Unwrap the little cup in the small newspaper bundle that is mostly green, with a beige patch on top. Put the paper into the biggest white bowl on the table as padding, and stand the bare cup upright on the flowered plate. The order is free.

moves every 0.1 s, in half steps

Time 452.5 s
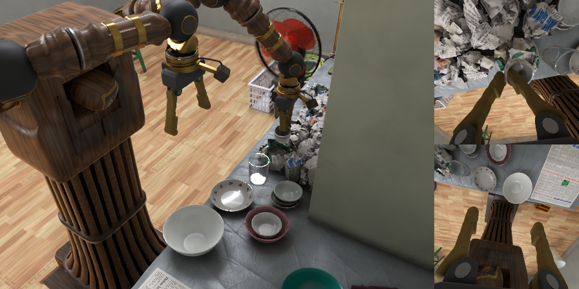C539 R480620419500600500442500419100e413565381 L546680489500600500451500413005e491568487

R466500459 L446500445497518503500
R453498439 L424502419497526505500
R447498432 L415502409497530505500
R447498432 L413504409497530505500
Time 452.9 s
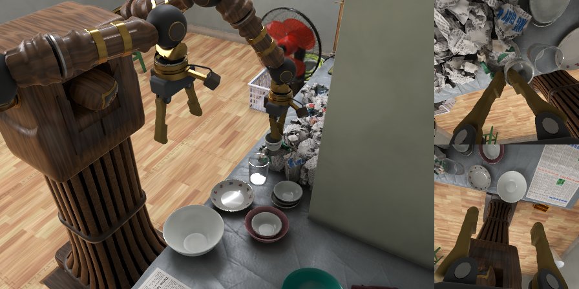C539 R474620411500600500442500419100e407565374 L537680479498600499441498419005e486566482

R447498432 L413504409495532505500
R445498433 L413502407495532505500e465516446
R447498432 L413502407495532505500e465520445
R447498432 L413504407496530507500
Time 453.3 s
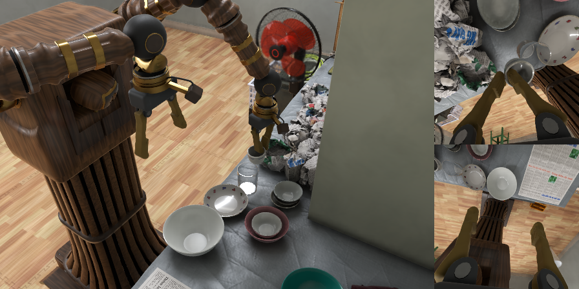C539 R466620400500600500442500419100e397566365 L524681464495600498428495430005e479564475

R447498432 L413504409496530507500
R447498432 L419508416496530507500e481526461
R447500432 L427516424495530505500e493532469
R447498432 L443536439495522503500
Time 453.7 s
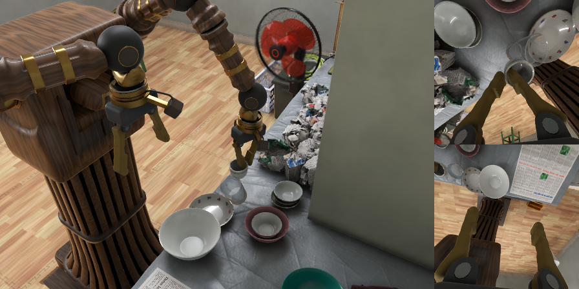C539 R458620389500600500442500419100e387567359 L511682450491600497418491444005e473564469

R447500432 L457558455497514503500
R447498432 L471576474
R447498432 L483580488
R447498432 L493574497
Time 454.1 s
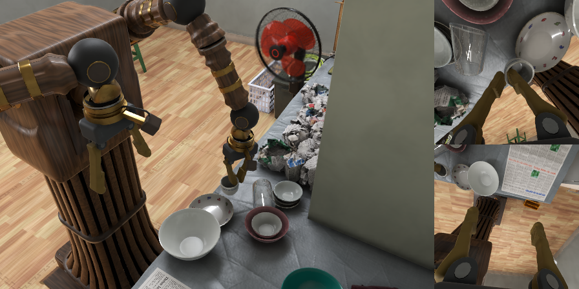C539 R450620377500600500442500419100e376570354 L506693444490599497415489449005e475571466

R450498436 L496562501
R463498453 L497544503
R478498474 L497532503
hold
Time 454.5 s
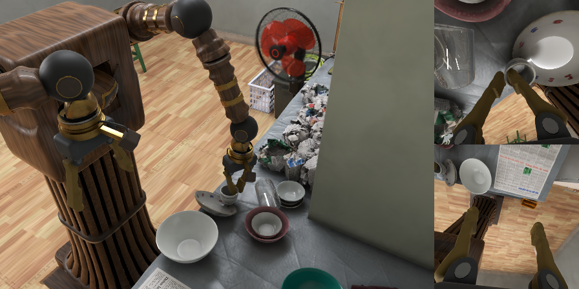C539 R444620369500600500442500419100e369572351 L505701443490599496415489449005e478578465

hold
hold
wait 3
R497498505
hold
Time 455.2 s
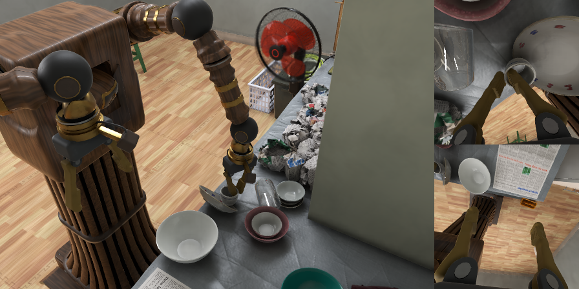C539 R444620369500600500442500419100e368572351 L505702444490599496415489449005e478579465

hold
hold
L499496502
L499492502
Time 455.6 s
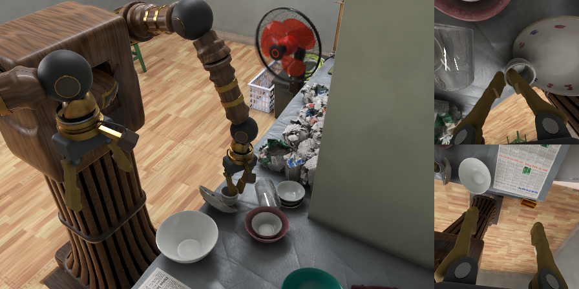C539 R444620369500600500442500419100e368572351 L505702443490599496415489449005e478579465

L499488502
L499486502
L497486503
L497484503
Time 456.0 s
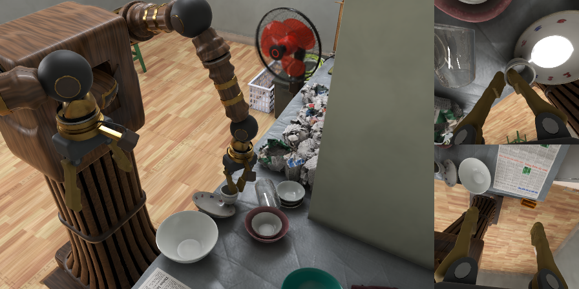C539 R444620369500600500442500419100e368572351 L506700443490599496415489449005e478577465

L497484503
L497484503
R497498503 L499486502
L499484502
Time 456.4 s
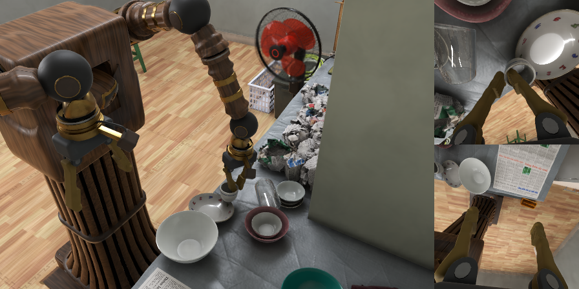C539 R444620369500600500442500419100e368572351 L505698444490599496415489449005e477575465

L499482502
L499480502
L499474502
L499470502
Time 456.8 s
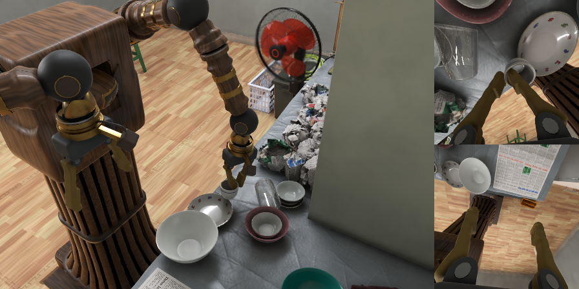C539 R444620369500600500442500419100e368572351 L506695443490599496415490449005e476573466

L497474503
L497484503
hold
hold
hold
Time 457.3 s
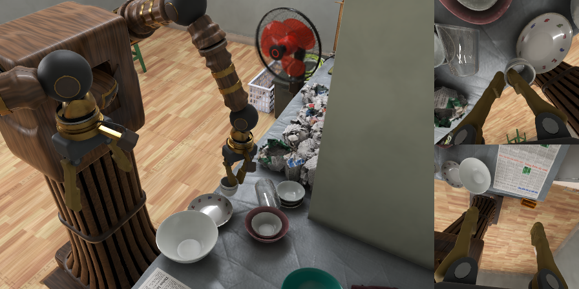C539 R444620369500600500442500419100e368572351 L505692444490599496415489449005e475571466

R517526529501500498460 L506472525
R538554557501500498460 L515448548
R556578582503500497460 L529434571
R562586592503500497460 L537440582500500500500e522474540
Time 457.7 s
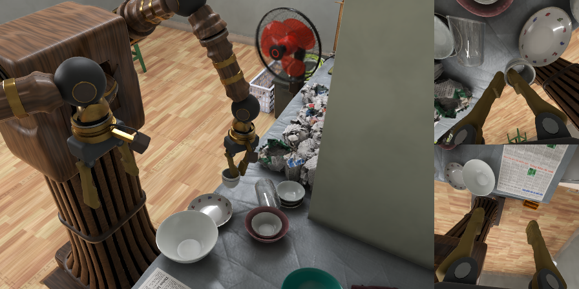C539 R448626375500600501442501419071e374573352 L508687449490599496415490449005e476565470

R562588592503500497460 L547456588
R562590590503500497460 L556468592
R562590592505500497467 L561478597
R565590594505500495500 L566482598
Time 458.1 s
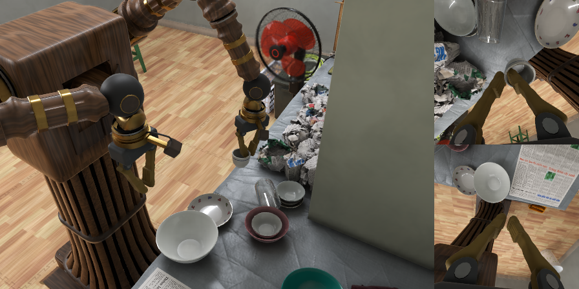C539 R459640389501600502442503419000e388576355 L516681463490599496415490449005e480560480

R564590592505500495500 L564486598
R564590592 L560486593
R564590592505500495500 L545490570
R565590594
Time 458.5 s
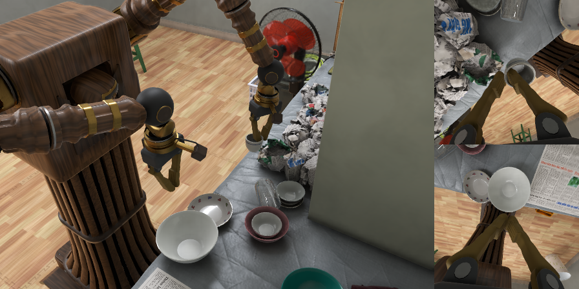C539 R469655403503600504442505419000e404582362 L526679477490599496415489449005e487560490

R562590592505500495500
R562590590
R559592587505500495500
R556594582
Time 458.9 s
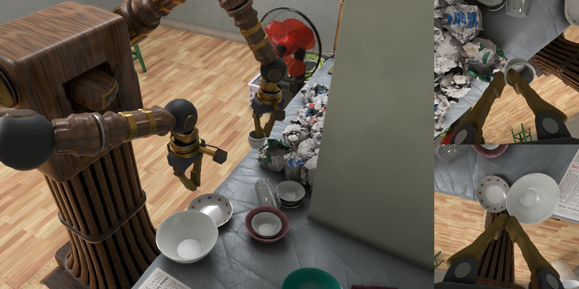C539 R480669417504600507442508419000e418590372 L527678479490599497415490449005e487560491

R546596567
R534598552
R523598538501500498500
R514600524
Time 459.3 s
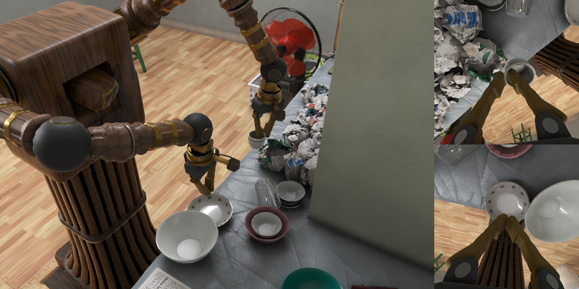C539 R486685427505600508442510419000e426601381 L527679479490599497415490449005e487560491

R508602515
R505600511
R502586508
R501568506
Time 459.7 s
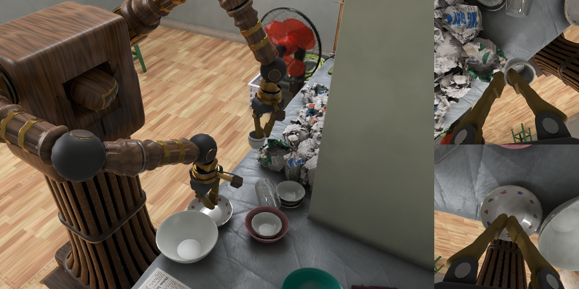C539 R488701429505599509442510419000e428612385 L527679479490599497415490449005e487560491

R499546504
R497530503
R497520503
R499514502
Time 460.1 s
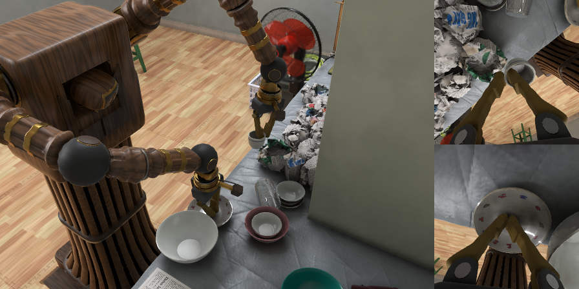C539 R488708429506599509442510419000e429616387 L527678479490599497415490449005e487560491

R507508511
R517508521
R525508529
R528508534
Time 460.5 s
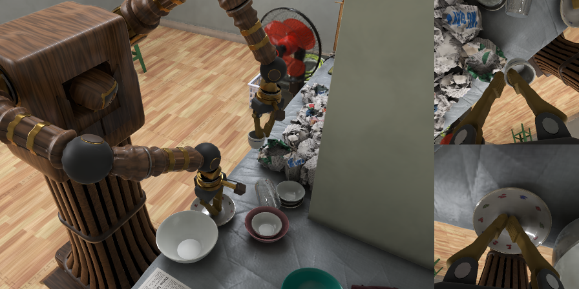C539 R491708431506599508442510419000e430617390 L527678479490599497415490449005e487560491

R529508536
R527508539
R527508539
R527506539
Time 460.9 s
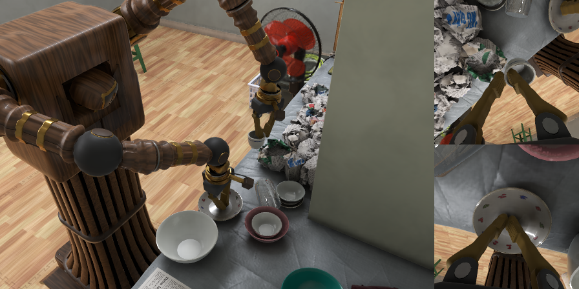C539 R496708436506599508442510419000e433619398 L527678479490599497415490449005e487560491

R527506537
R527506535
R517506527
hold
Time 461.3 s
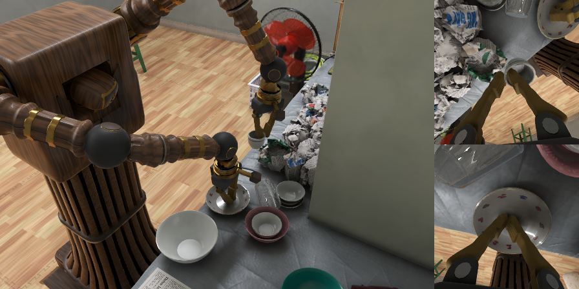C539 R501708441506600508442510419000e435622406 L527678479490599497415490449005e487560491

R498506509
hold
hold
hold
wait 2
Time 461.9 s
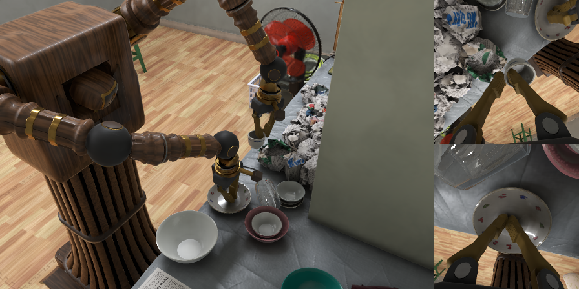C539 R502708442506599508442510419000e435622407 L527678479490599497415490449005e487560491

hold
L500500502
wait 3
R492488500
R491468496
R487430489
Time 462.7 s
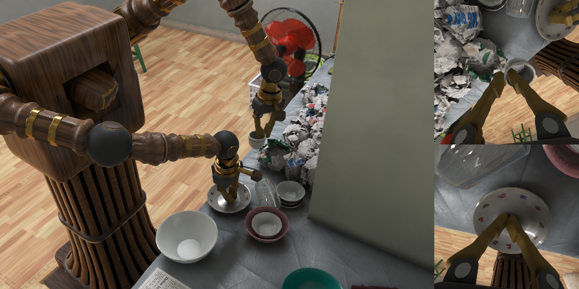C539 R502707442506599508442510419000e435621406 L528679479490599497415490449005e487560491

R481394480 L496496501
R475374471
R469372464500500500540
R460380452500500500540
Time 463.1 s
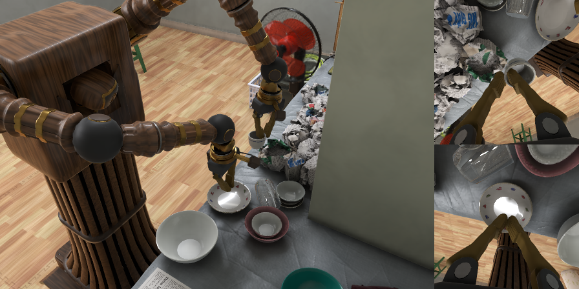C539 R499690438506599508442511419005e434609396 L527679478490599497415490449005e487560490

R449394440499500502540
R435412423497500503538
R424426411 L496498499
R416438402497500503500 L481502478501500498500
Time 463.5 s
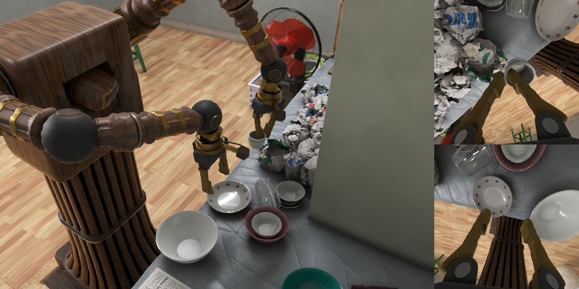C539 R491675427506600507442510419060e426597382 L527679478490599497415490449005e487560490

R413442397497500505500 L464506453503500495500e482526439
R410446396497500505500 L451508431505500495500e469528421
R410446394495500505500 L445510420505500495500e462530414
R410446394 L444510418505500495500e460532417
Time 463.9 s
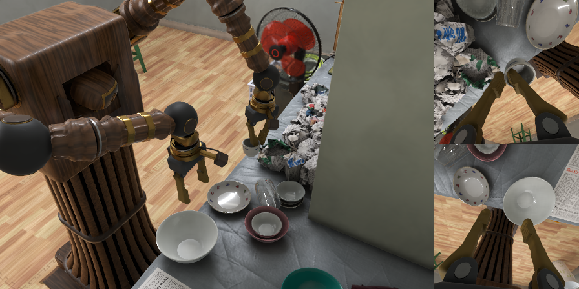C539 R477666411505600506442508419060e413590367 L522680469492600499414493449005e482560482

R412446395495500505500 L442510419503500495500e457534420
R410448394 L442510419503500495500e455536422
R412448393495500505500 L442510419503500495500e459538431
R410446394 L447512424505500495500e471538445
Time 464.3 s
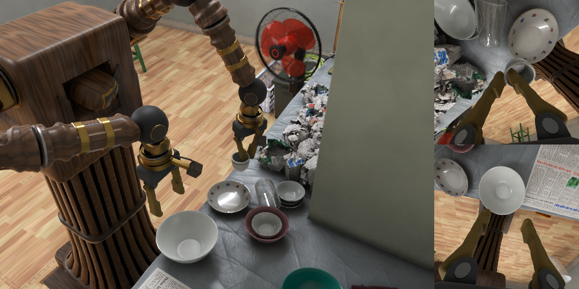C539 R464658394503600504442505419060e396585356 L513682456495600501414497449005e473562471

R410446396495500505500 L451516431505500495500e484540457
R410446396 L457528440503500495500e498548466
R412446395495500505500 L464544449e514558472
R410446394 L473562465e530572479
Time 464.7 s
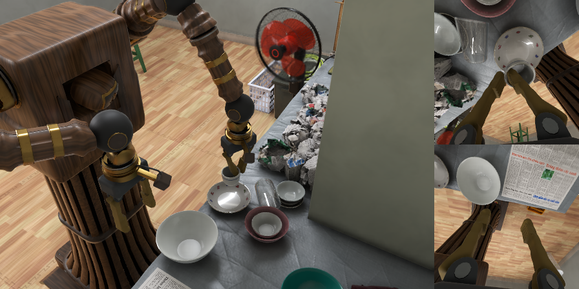C539 R451650377502600502442503419060e378583349 L506686446498600504414500449005e470565465

R415450399 L485574481e537580481
R436464427497500503500 L493574496e537584483
R462478460 L496568501e531580485
L499550502e524566488
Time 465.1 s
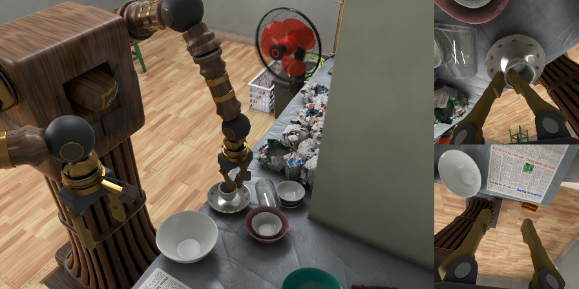C539 R440644364501600500442501418060e364583347 L505697443498600504414500449005e474574463

L497532503e519552492
L499514502
L497506503
hold
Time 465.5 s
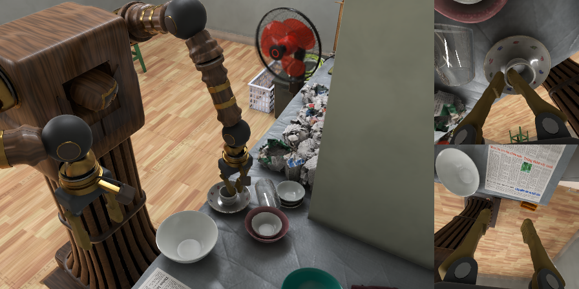C539 R440643364500600500442500418060e363583347 L505701443498600504414500449005e475577463

hold
hold
L497506503500500500513
hold
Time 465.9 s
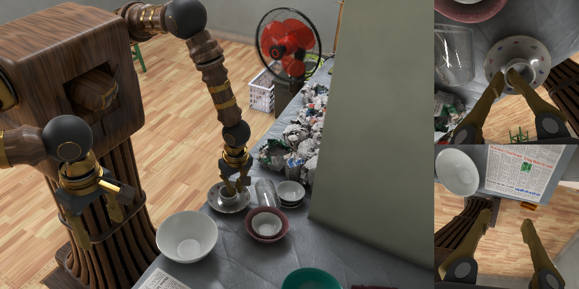C539 R440643364500600500442500418060e363583347 L505701443498600504414500449011e475577463

hold
hold
L497494503
L496478501
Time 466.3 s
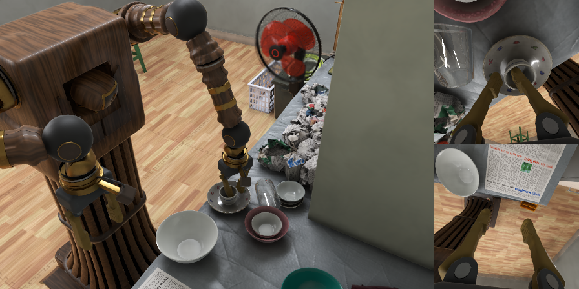C539 R440643363500600500442500418060e363583347 L505702443498600504414500449019e475578463

L496458501
L496436501
L499420504500502500540
L506414515500504500540
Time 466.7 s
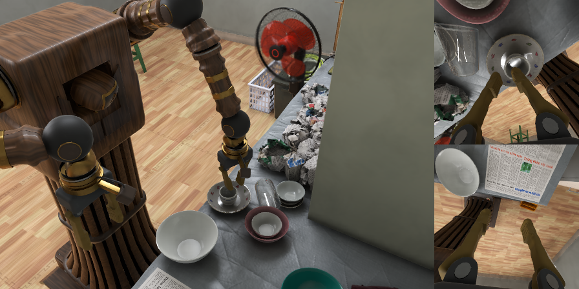C539 R440643363500600500442500418060e363583347 L505692443498600504414500449025e473571464

L515414531500510500540
L528436551498524500500
L537460570498536500500
L546482584498546500500
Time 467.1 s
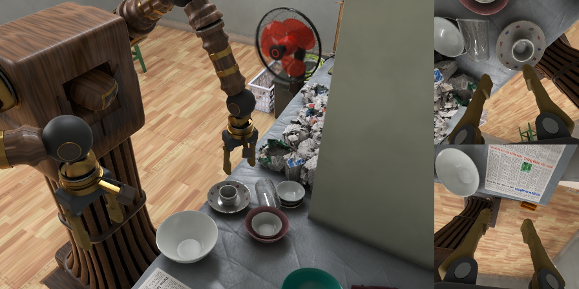C539 R440643363500600500442500418060e363583347 L509683451498600503408500461060e474562472

L552494591498548499500
L555498596498550499500
L557498598498550499500
L556498598498550499500
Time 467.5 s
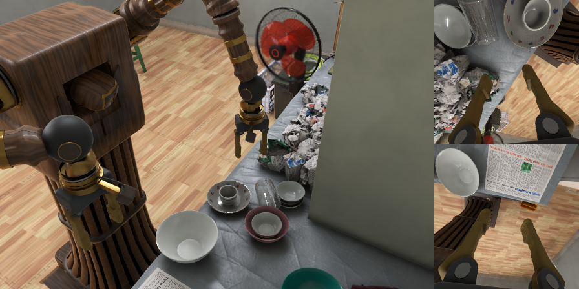C539 R440643363500600500442500418060e363583347 L518682465499600502401500487060e483560484

L555500596498550499500
L549504589496550499500
L543512578498548500500
L533536564498534500500
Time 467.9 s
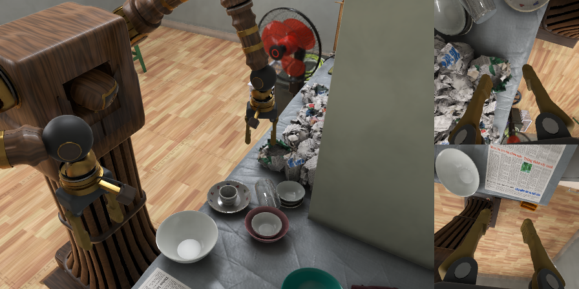C539 R440643364500600500442500418060e363583347 L526683479500600500401500514060e491560499

L523556548
L513552530
L506532515
hold
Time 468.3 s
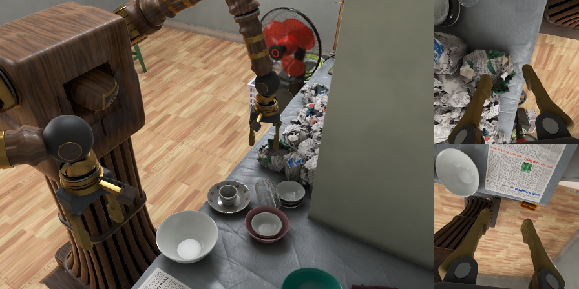C539 R440643364500600500442500418060e363583347 L529691484499600500402499520060e496567503

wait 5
L496498501
hold
hold
L498524500
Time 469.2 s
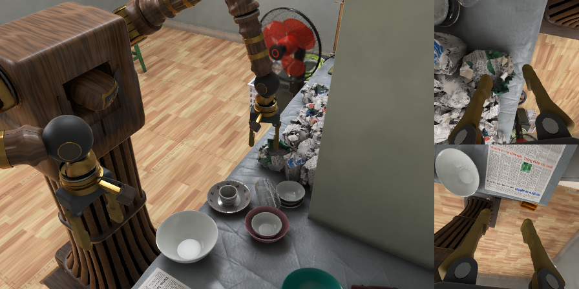C539 R440643363500600500442500418060e363583347 L529691483500600500402500519060e496567502

L500552502
L500574502
L500578502
L499562502
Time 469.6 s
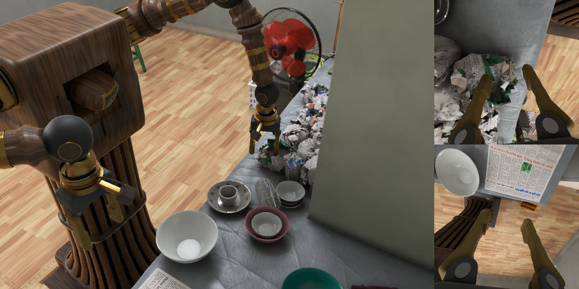C539 R440643363500600500442500418060e363583347 L529700483499600500402499519060e499575501

L499544502
L498524500
hold
hold
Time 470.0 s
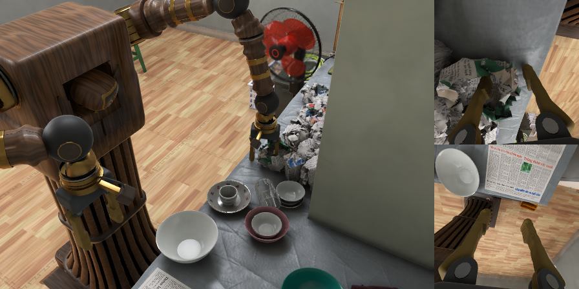C539 R440643363500600500442500418060e363583347 L530706483500600500402500519060e501580500

L497500503
L497500503500500498460
L497500503500500500460
L497498503500500500460
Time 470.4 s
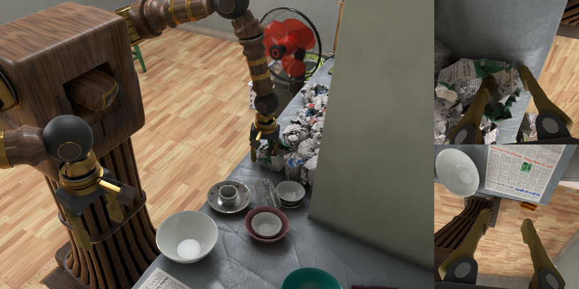C539 R440643363500600500442500418060e363583347 L529707483500600500402500519037e501580500

L498498500500500500463
hold
hold
L497498503
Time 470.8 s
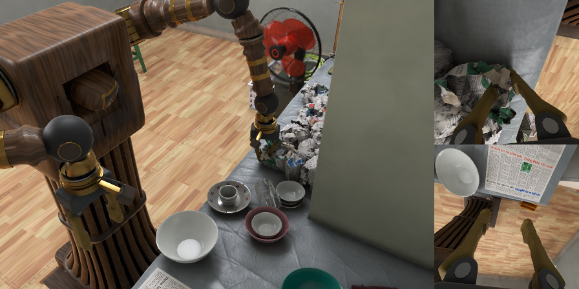C539 R440643363500600500442500418060e363583347 L529706483500600500402500519001e501580500

L497498503
hold
hold
hold
L499466504
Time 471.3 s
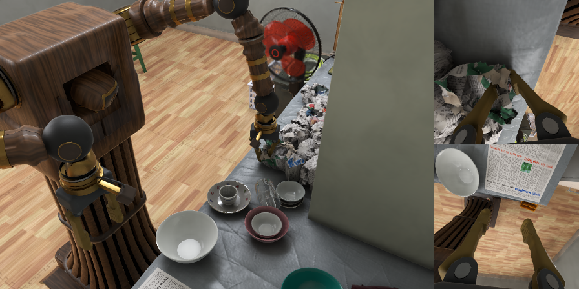C539 R440643363500600500442500418060e363583347 L529706483500600500402500519001e501580500

L499434506
L500406508
L498396511
L498394511e474438510
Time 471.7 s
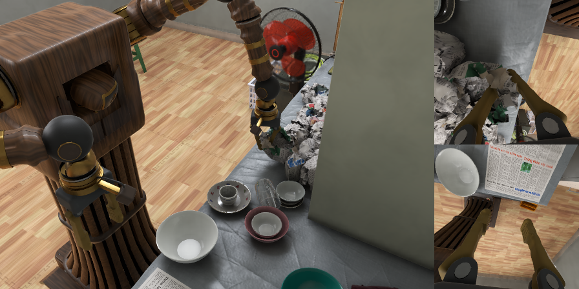C539 R440643363500600500442500418060e364583347 L530693484500600500402500519001e498570503

L498394511
L498394509
L498400509
L500428508
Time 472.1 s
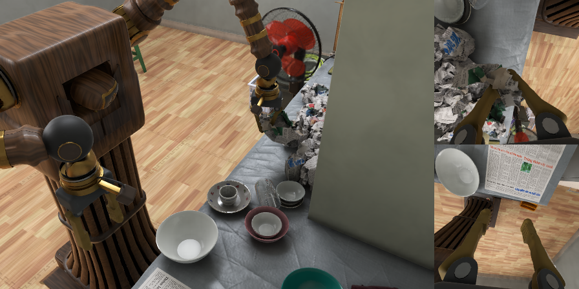C539 R440643364500600500442500418060e364582347 L530677485500600499402500519001e491558506

L497458507
L499484504
hold
hold
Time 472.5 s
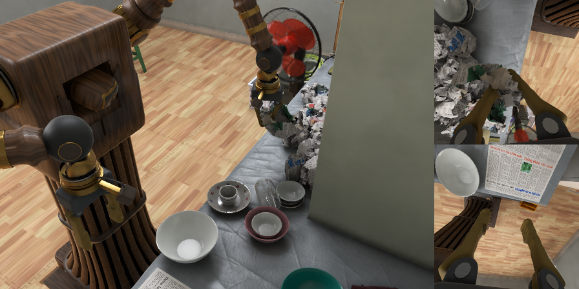C539 R440643363500600500442500418060e364582347 L530673486500600500402500519001e489554508

hold
hold
hold
hold
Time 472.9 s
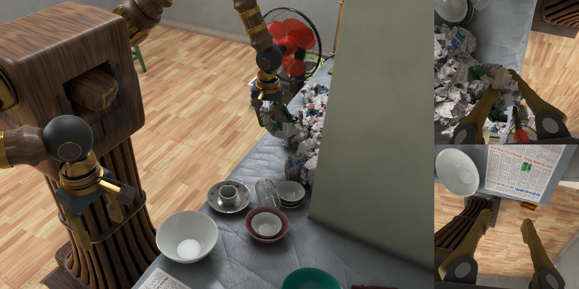C539 R440643363500600500442500418060e363582347 L530673486500600500402500519001e489554508

hold
hold
hold
hold
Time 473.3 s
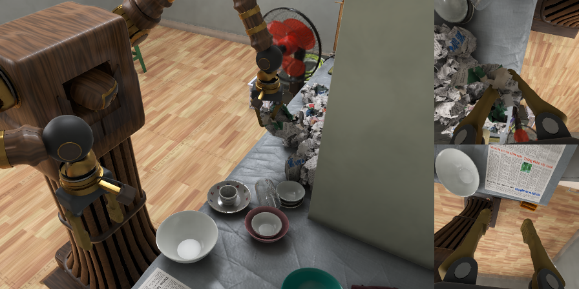C539 R440643363500600500442500418060e363582347 L530673486500600500402500519001e489554508

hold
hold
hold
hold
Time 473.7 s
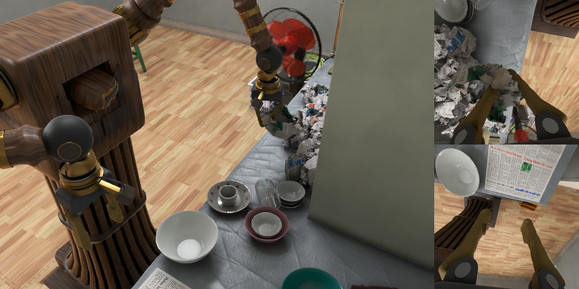C539 R440643363500600500442500418060e363582347 L530673486500600500402500519001e489554508

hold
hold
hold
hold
